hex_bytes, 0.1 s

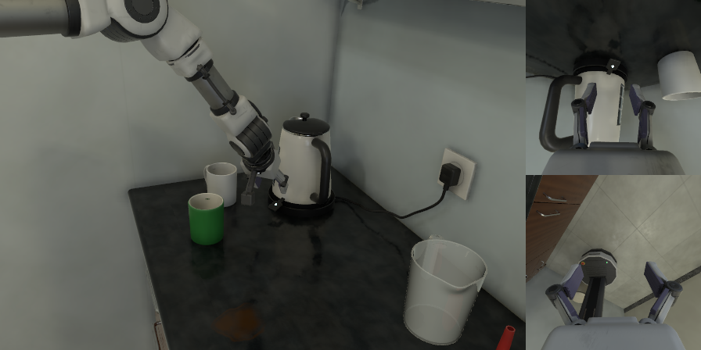R -127 350 -224, 0 100 0, -39 0 -92, 96. L 32 485 933, 22 79 58, -93 0 36, 55. Camera 594, 1 44 90, 100 -3 0

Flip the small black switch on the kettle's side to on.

8008008008008008000008097FA749800800800034
